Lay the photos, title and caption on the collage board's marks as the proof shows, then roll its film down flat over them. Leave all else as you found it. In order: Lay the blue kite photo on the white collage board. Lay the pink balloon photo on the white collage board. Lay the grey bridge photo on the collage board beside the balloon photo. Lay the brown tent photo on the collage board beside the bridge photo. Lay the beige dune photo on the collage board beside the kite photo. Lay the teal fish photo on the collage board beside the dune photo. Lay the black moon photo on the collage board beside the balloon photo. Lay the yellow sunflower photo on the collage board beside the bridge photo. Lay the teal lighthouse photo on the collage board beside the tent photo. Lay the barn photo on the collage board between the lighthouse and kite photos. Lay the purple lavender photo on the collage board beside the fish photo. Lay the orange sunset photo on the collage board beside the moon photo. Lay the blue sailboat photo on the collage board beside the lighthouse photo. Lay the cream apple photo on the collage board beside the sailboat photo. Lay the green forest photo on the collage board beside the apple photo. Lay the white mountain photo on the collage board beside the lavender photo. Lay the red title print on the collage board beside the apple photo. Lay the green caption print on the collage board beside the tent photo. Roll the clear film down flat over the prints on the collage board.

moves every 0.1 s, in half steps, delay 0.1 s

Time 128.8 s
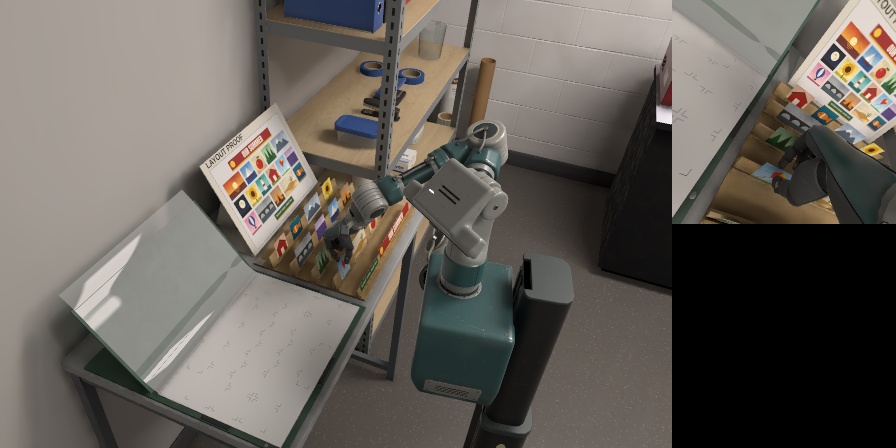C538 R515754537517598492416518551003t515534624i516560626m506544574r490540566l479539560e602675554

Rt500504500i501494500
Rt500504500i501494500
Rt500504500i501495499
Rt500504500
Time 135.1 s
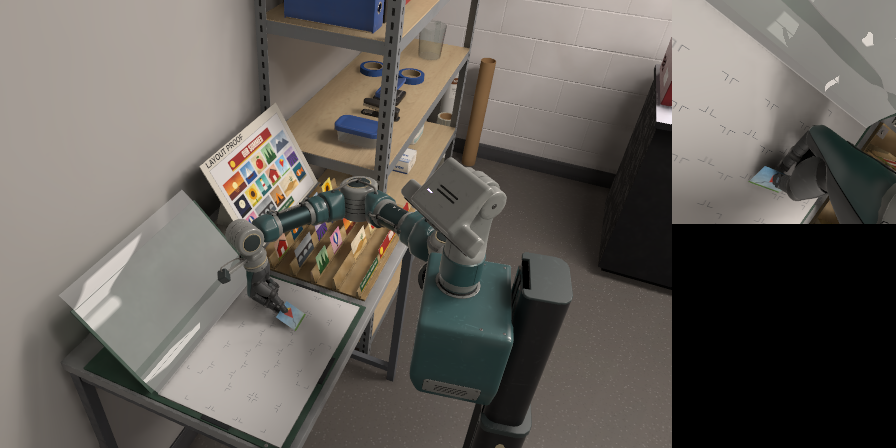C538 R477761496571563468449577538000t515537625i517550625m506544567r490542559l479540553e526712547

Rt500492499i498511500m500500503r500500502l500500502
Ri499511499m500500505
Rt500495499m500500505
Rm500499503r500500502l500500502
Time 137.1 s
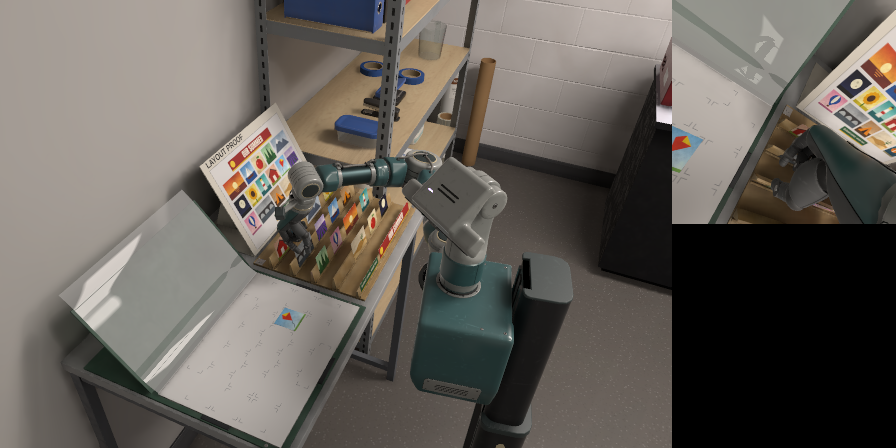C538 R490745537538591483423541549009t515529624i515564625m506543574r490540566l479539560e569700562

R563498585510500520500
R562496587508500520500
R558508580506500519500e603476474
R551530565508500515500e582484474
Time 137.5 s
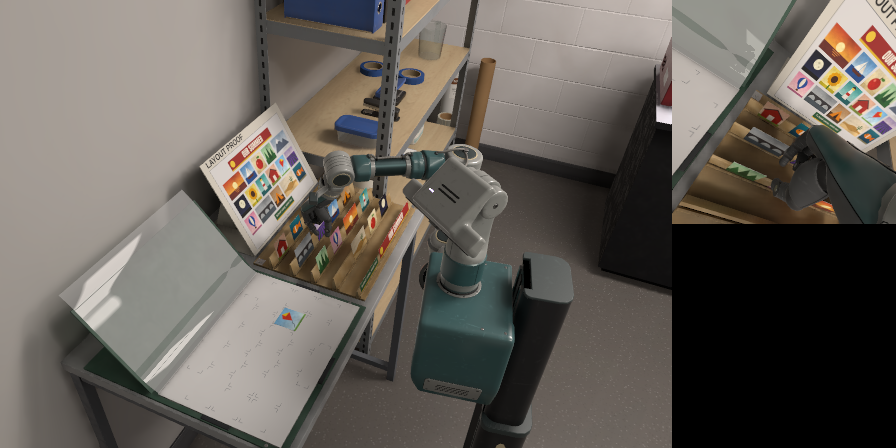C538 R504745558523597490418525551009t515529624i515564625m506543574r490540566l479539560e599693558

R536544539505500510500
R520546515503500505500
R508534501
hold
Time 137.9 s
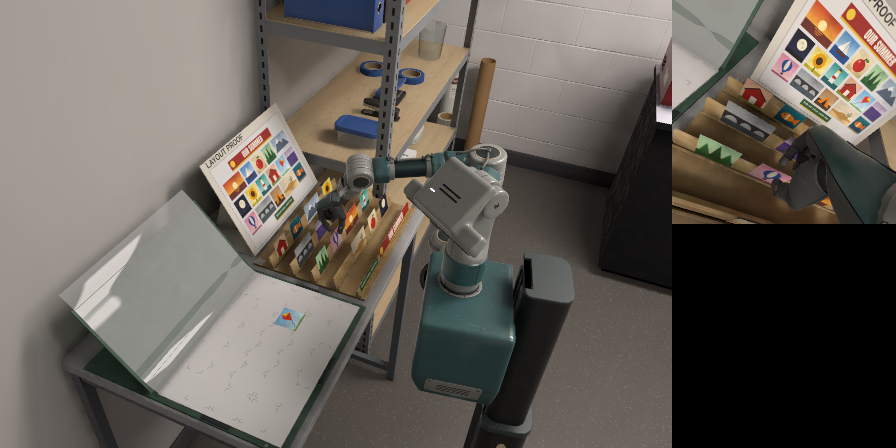C538 R510753565517598492416518552009t515529624i515564625m506543574r490540566l479539560e605692556

hold
hold
hold
R500500500t501501500i500499500
R499502502t500504501i500497501
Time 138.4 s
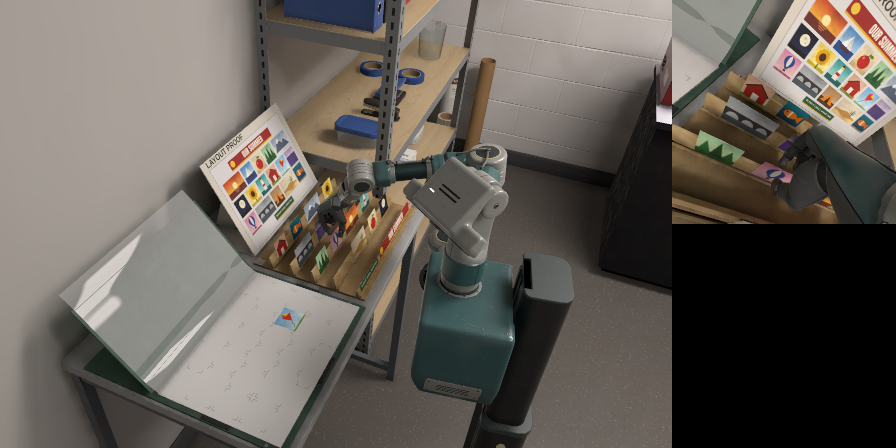C538 R510755565516598492416518552009t515529624i515564625m506543574r490540566l479539560e606692556

R500504500
Rt500504500i500496500
Rt500505500i501493500
Rt500506500
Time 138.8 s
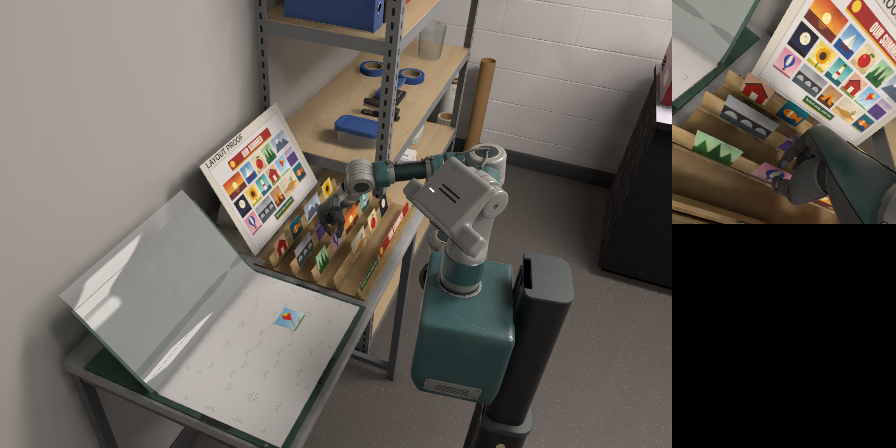C538 R510755566517598492416518552004t515534625i516561626m506543574r490540566l479539560e605692556

Ri501494500
Rt500505500i501493499
Rt500505499
Rt500505498i500495498m500500499r500501499l500500499
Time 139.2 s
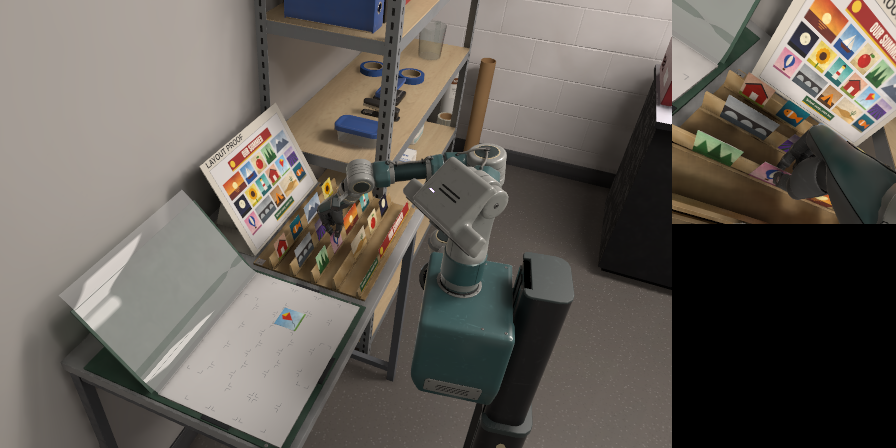C538 R510755566517598492416518552000t515539625i517553626m506543574r490540566l479539560e605692556

Rt501506498i501495498m500500497r500500497l500500497
R501494498t501507498i501494498
R501472496m500500497r500500497
R502446492m500500497r500500497l501501498
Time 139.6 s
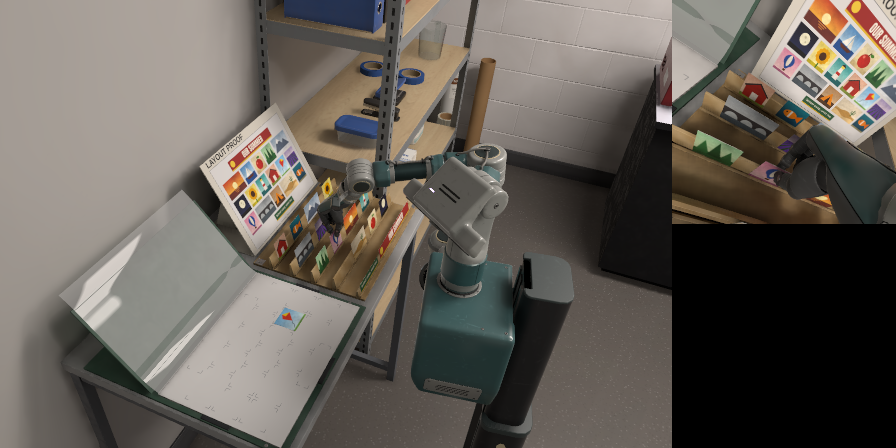C538 R510753566516598492416518552000t515541624i517552625m506544571r490540563l479539557e606692556

R503418484m500500497l501501498
R499406470499500497500
R482432438496500492500m500500497r500501498l500501498
R467472407494500486500
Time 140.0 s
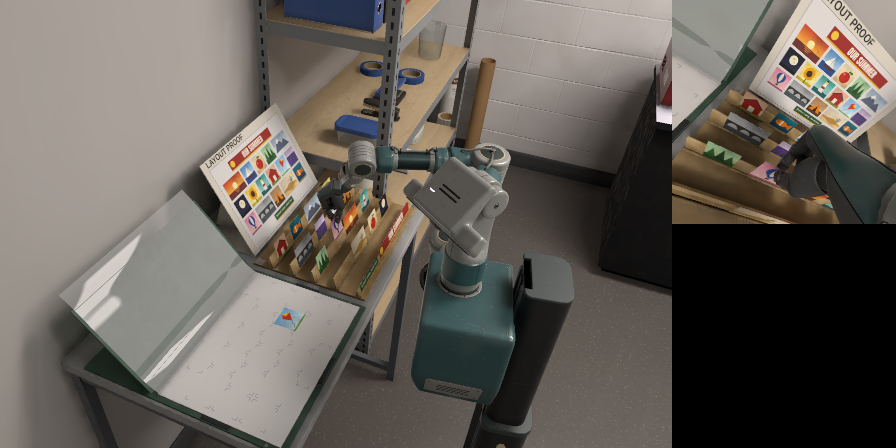C538 R510737559518598492417520552000t515541624i517552626m506544568r490540561l479540555e604692557

R458498390493500483500
R457504387493500483500
R458506388493500483500
R459506386493500483500e382522512
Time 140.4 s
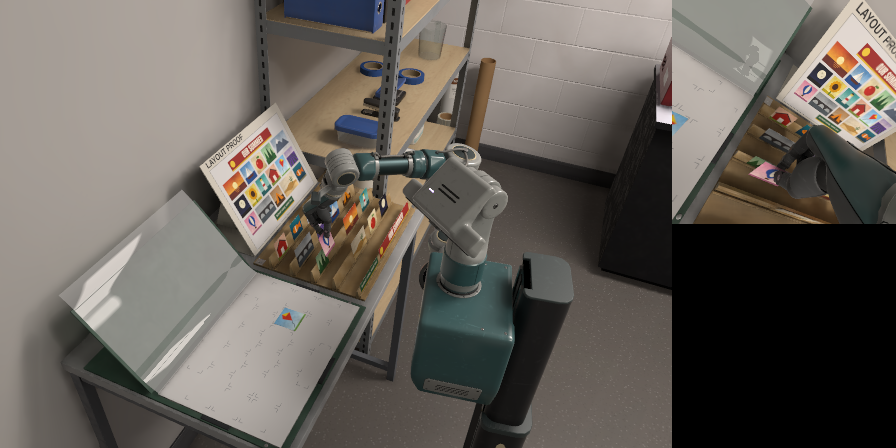C538 R502737540528595488419530551000t515541624i517552626m506544566r490541560l479541554e589695561

R461508387493500483500e382516506
R463508387494498486500e380514493
R464510390494500486500
R465514388492500485500
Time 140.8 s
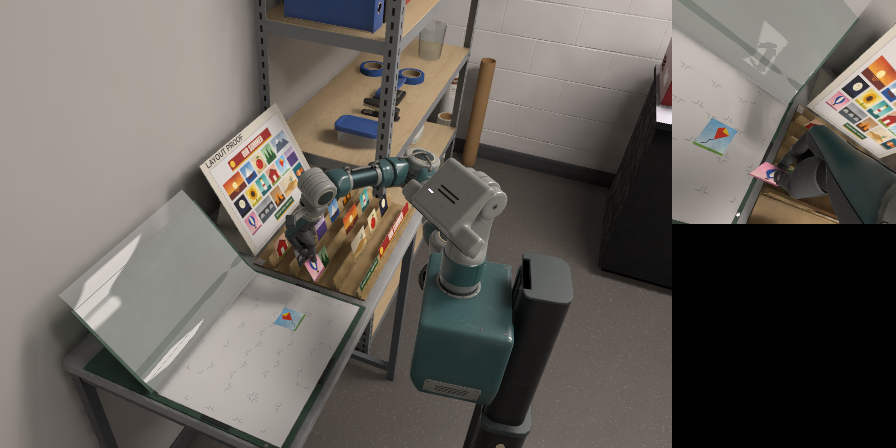C538 R494739517538591484423541549000t515541624i517552626m506544566r490541560l479541554e564699562

R463516387492500485500
R463516387492500485500e386504457
R465514388492500485500e394490451
R467514388494500486500e398476444
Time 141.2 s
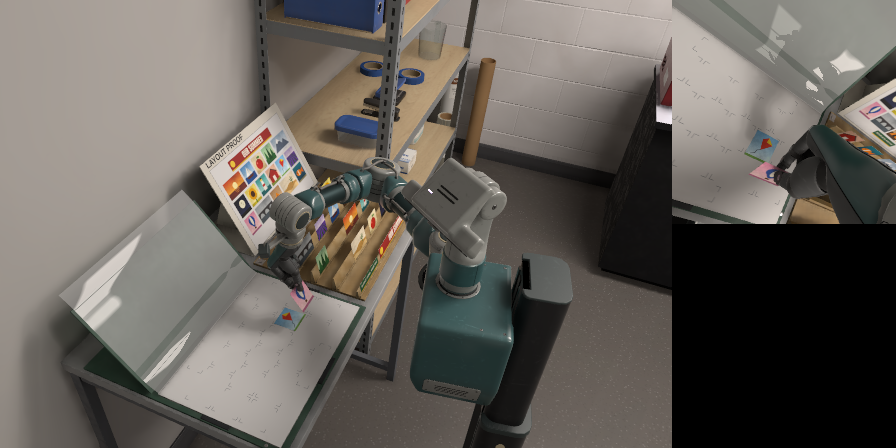C538 R486742491550584479429554546000t515541624i517552626m506544566r490541560l479541554e533702552

R467514388494500486500e403482437
R464516390494500486500
R464514390492500485500
R465516388492500485500
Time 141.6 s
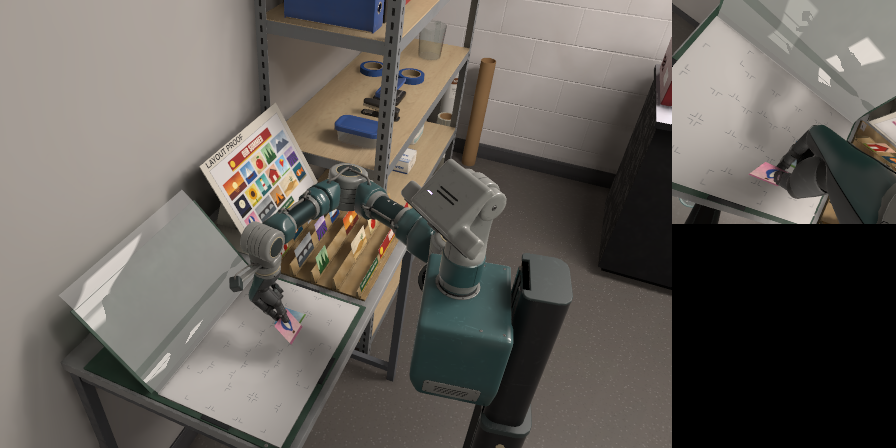C538 R480745471558578476435562544000t515541624i517552626m506544566r490541560l479541554e518700542

R467516388492500485500
R467516388494500487500
R467516388494500487500
R466518390494500486500e448504401
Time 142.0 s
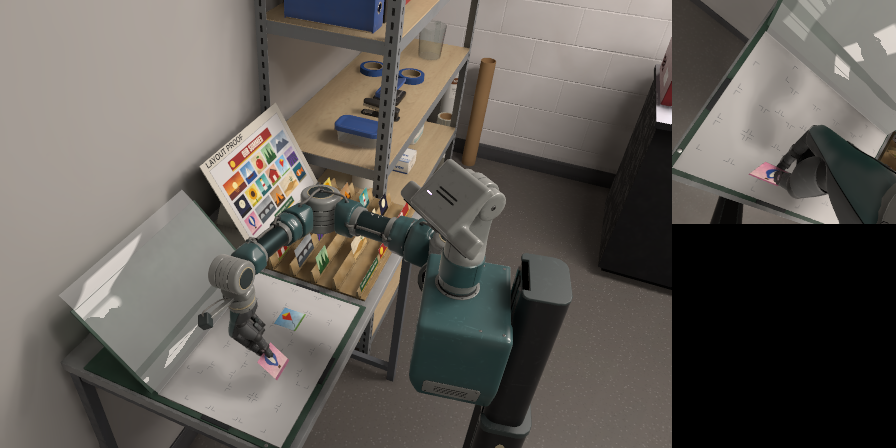C538 R472748448566570472442571541000t515541624i517552626m506544566r490541560l479541554e502704524

R469526400494500486500e458490409
R475532416495502490500e469496421
R486542447496502494500
R493546475
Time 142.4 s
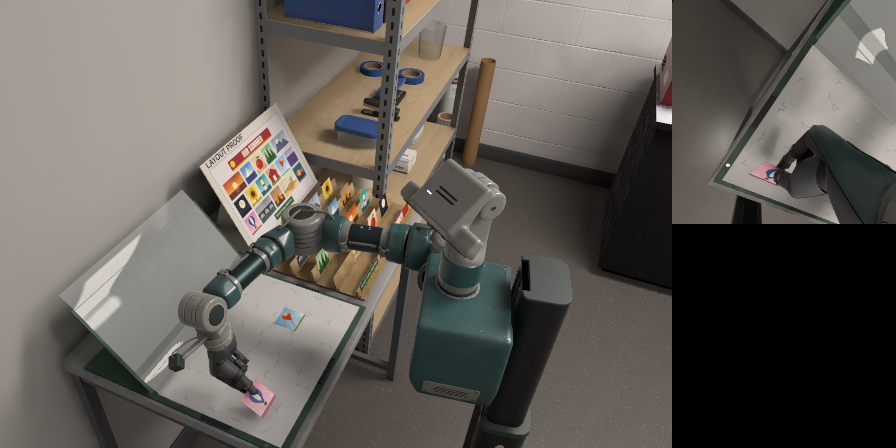C538 R466755428573562470450578538000t515541624i517552626m506544566r490541560l479541554e492705502

R500532494
hold
R503500499
hold
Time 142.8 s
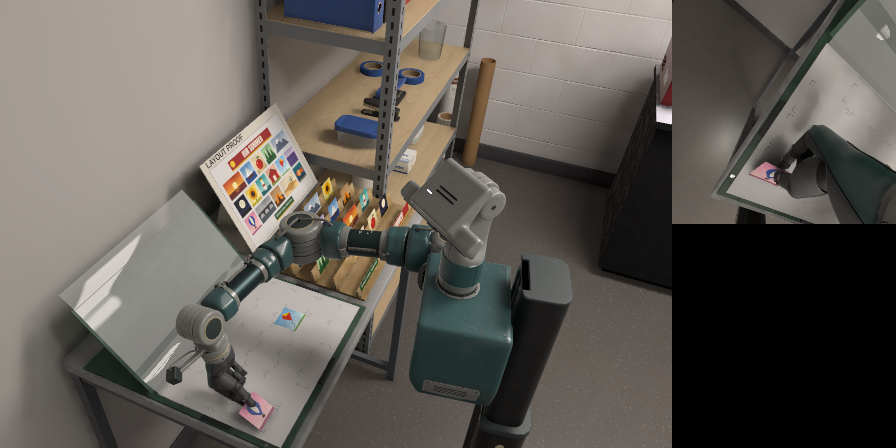C538 R466759427573561469450578537000t515541624i517552626m506544566r490541560l479541554e492707501

R503500499
R506506500
R510512501502498501500
R508510501
hold
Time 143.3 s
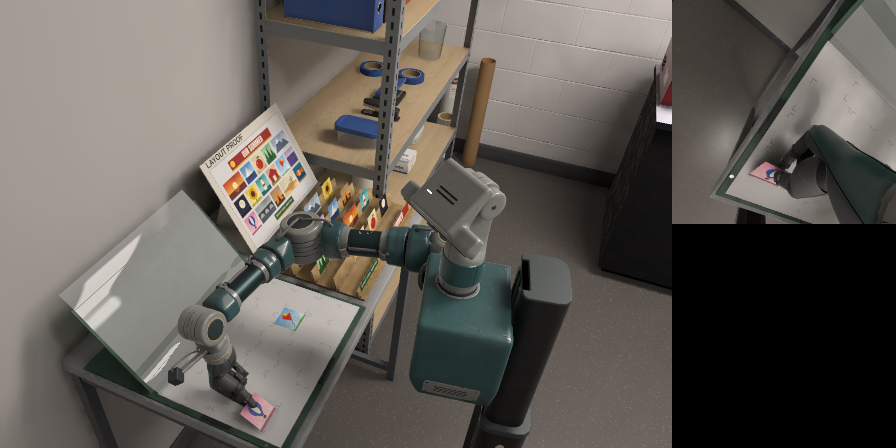C538 R467760427573562470450578538000t515541624i517552626m506544566r490541560l479541554e492708502

R501500498500500500500
hold
Rt501504499i501495499r500501499
Rt500501500i500498500r500501500
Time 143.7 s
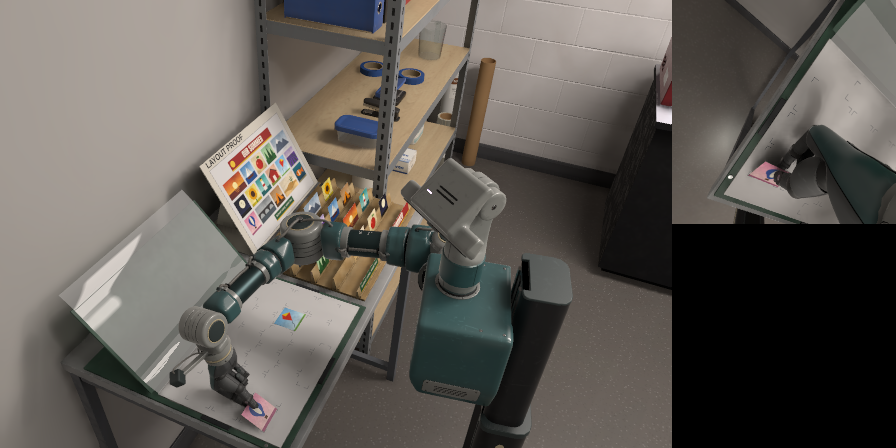C538 R467761427573562470449578537000t515541624i517552626m506544566r490541560l479541554e492708502

Rt500499500i500501500r500499500
Rt500499500r500499500
Rt500499500i500503500
Rt500499499i499505500
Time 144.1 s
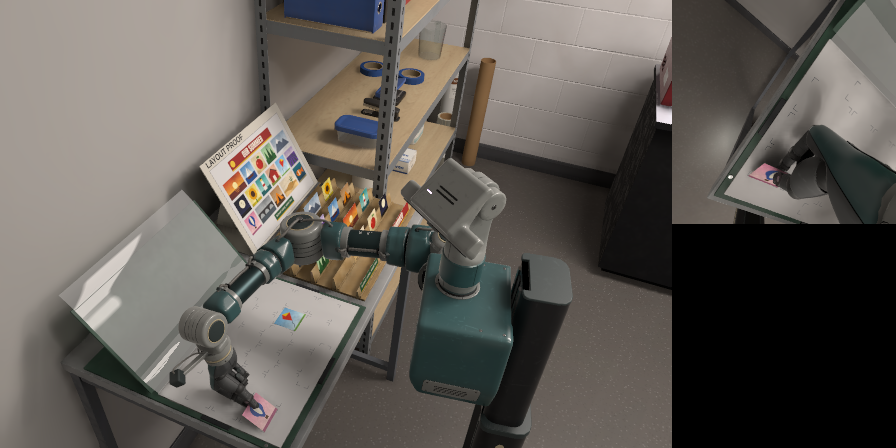C538 R467761427573562470449578537000t515538625i517551625m506544566r490540560l479541554e492708502

Rt500496499i498510500m500500501r500500501l500500501
Rt501491499i498517499m500500504r500500503l500498503
Rt500492500i498513499m500500506r500500504l500499504
Rt500495500i499507500m500500502r500500504l500499504
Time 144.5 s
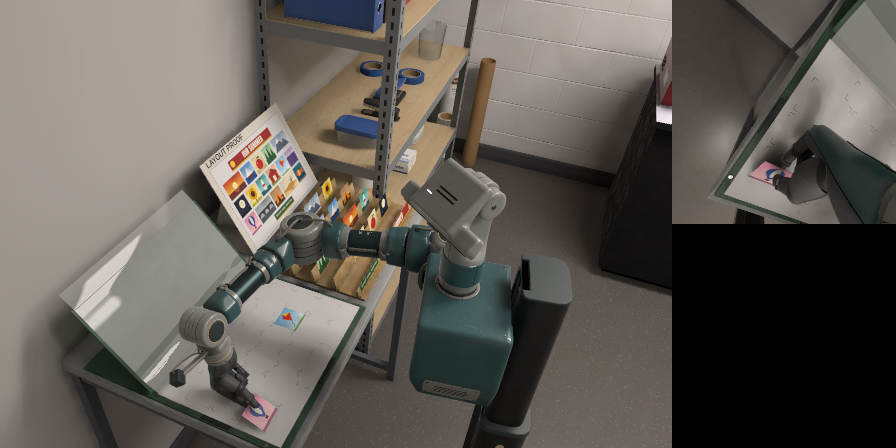C538 R467761427573562470449578537005t515532624i516561625m506543569r490540561l478540555e492708502

R496498501501500503500t500499500m500500502l501499502
R466484514506500513500i500498500m500500502r500500502l500500502
R438468530511500525500r500500502
R459440541511500525500m500500502l500500501
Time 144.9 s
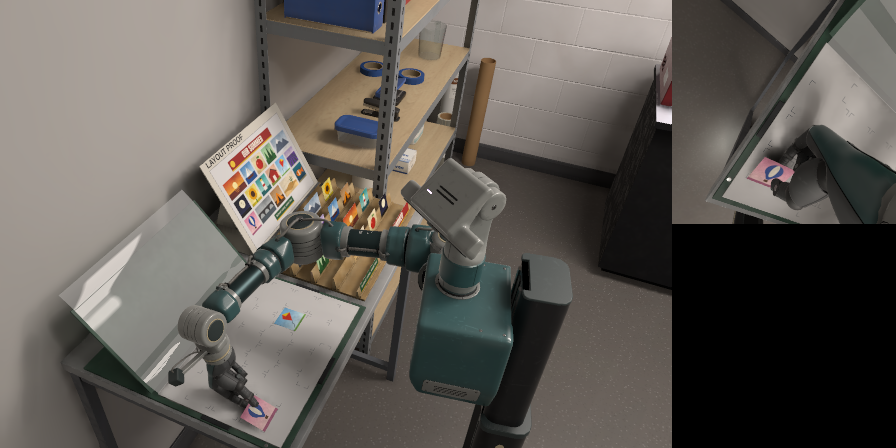C538 R464760429571565471447575539010t515529624i515565626m507543571r490540565l479539558e492707501

R500422551510500522500m500500502e513442550
R528432570506500519500e525452573
R532458588506500514500e537468586
R531482600505500512500
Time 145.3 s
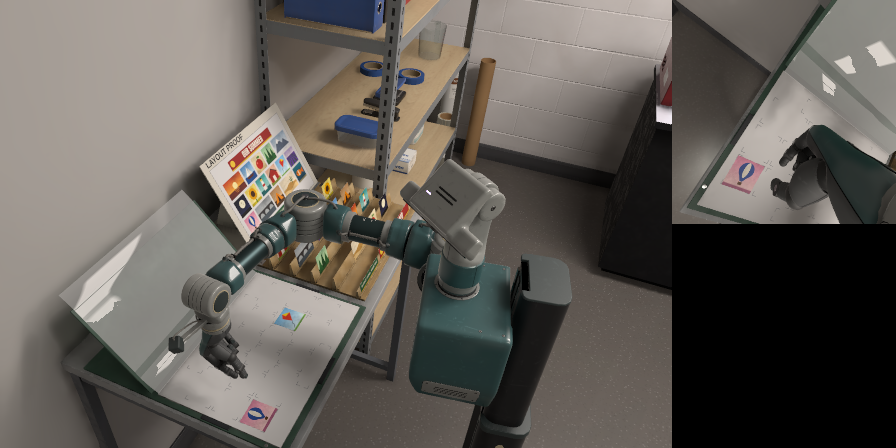C538 R460747440559577476435563544009t515529624i515564625m507543574r490540566l478539559e495696511

R528494603506500513500
R525498605506500513500
R528498603505500510500
R528498603505500510500
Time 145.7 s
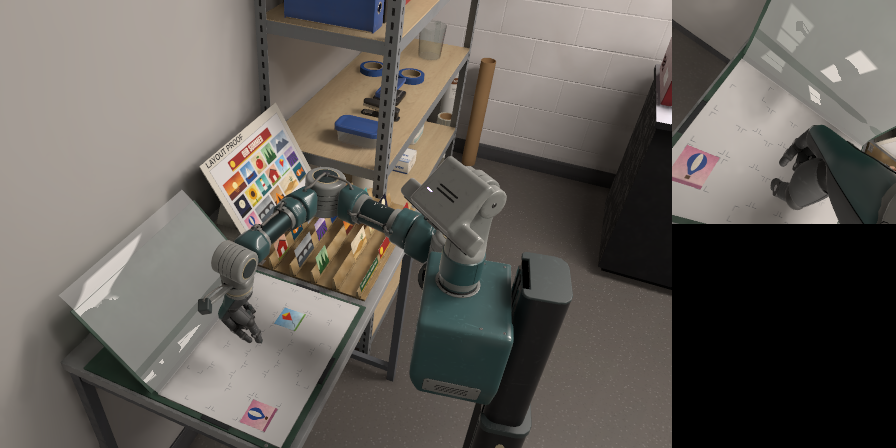C538 R466745462551583479430554546009t515529624i515564625m507543574r490540566l478539559e506694530

R527498605506500513500e577492573
R527498605506500513500
R528498603505500512500
R526496603505500512500
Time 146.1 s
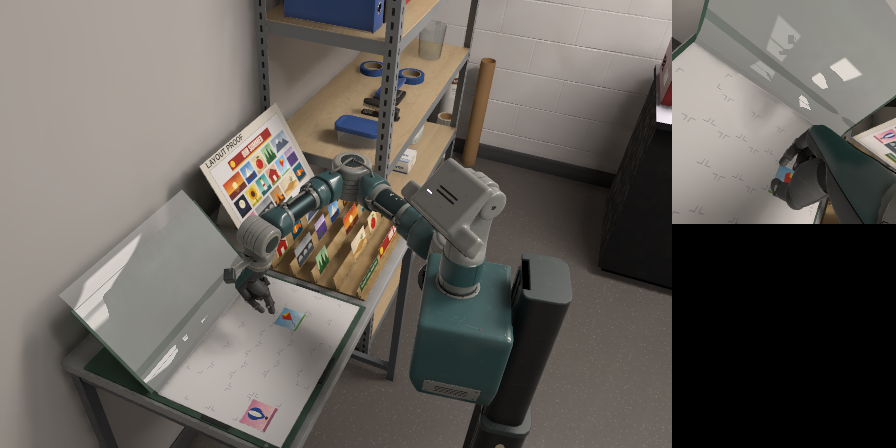C538 R472745487542589482425546548009t515529624i515564625m507543574r490540566l478539559e527693549

R528498603506500513500
R527498605506500513500
R527500605506500513500e599500538
R527500605506500513500
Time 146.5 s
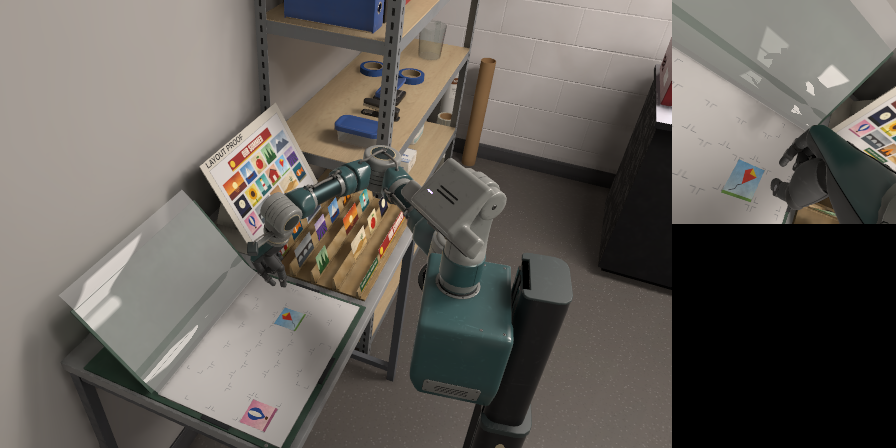C538 R476745506535592485422538549009t515529624i515564625m507543574r490540566l478539559e541695556

R528498603506500513500
R528498603505500512500
R527498605505500512500
R527498605506500513500
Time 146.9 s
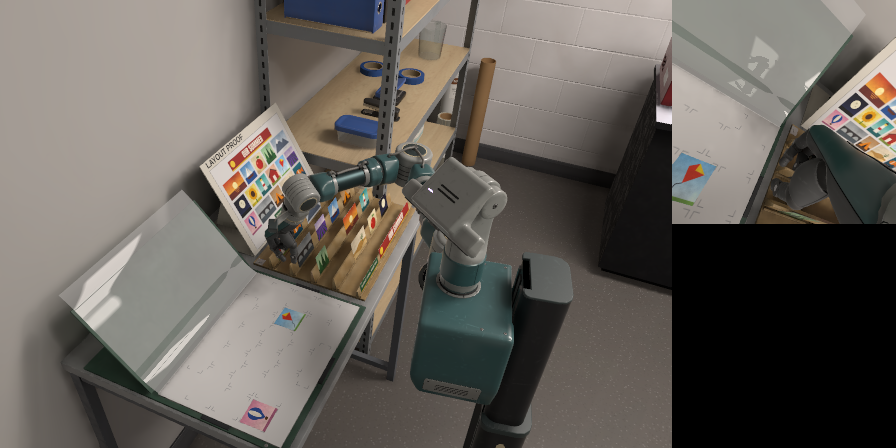C538 R481745529527596488419529551009t515529624i515564625m507543574r490540566l478539559e562695562

R528502602506500513500
R527520584505500510500
R523540564504500508500
R516548535503500505500
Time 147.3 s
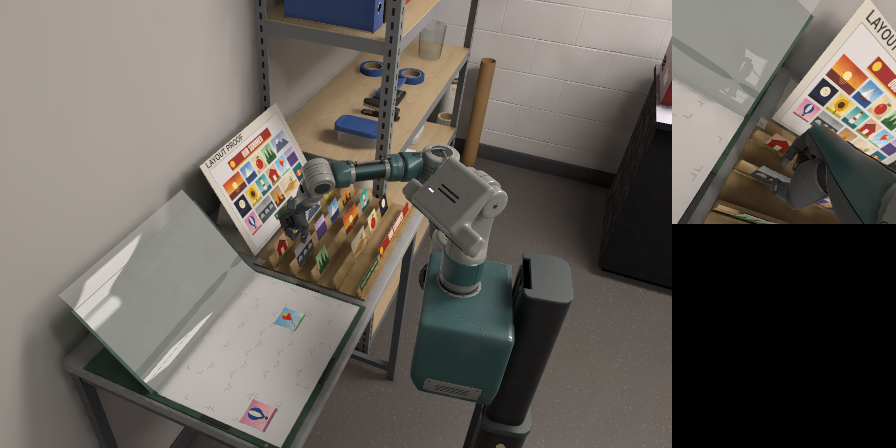C538 R486747550519598491417521551009t515529624i515564625m507543574r490540566l478539559e578697562

R510542509
R506524496
R502508494
hold
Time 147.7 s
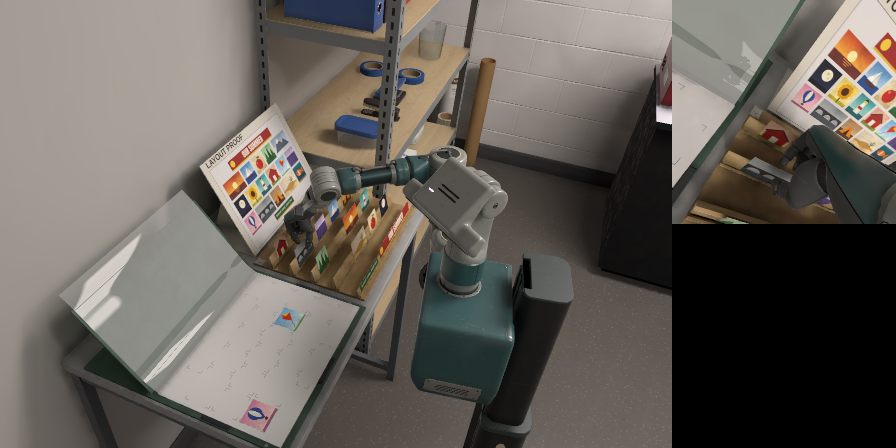C538 R488755554517598492416519551009t515529624i515564625m507543574r490540566l478539559e582697562

hold
Rt500504500i501496500
hold
Rt500504500i501496500
Rt500504500i500496500
